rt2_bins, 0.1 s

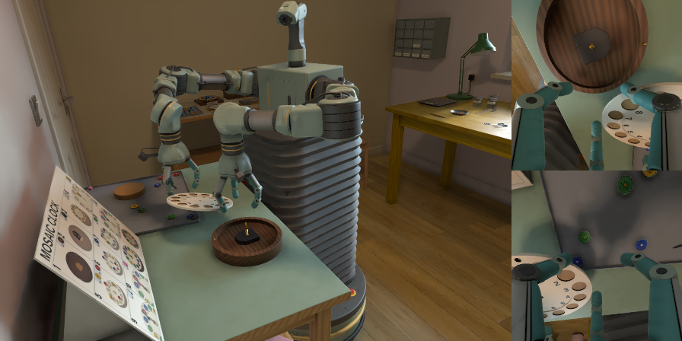R 535 12 895, 0 -1 -100, -78 -62 1, 80, tips 0 -48 146, 41 24 147, -41 24 147. L 448 222 894, 0 0 -100, 99 10 0, 80, tips 0 48 147, 42 -24 147, -41 -24 147. Base. Camera 905 1006 1368, -51 -77 -39, -81 58 -6

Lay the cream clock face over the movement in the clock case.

0 125 138 128 128 128 128 109 128 128 128 128 128 128 128 128 128 125 138 128 128 128 128 109 128 128 128 128 128 128 128 128 128 128 128 128
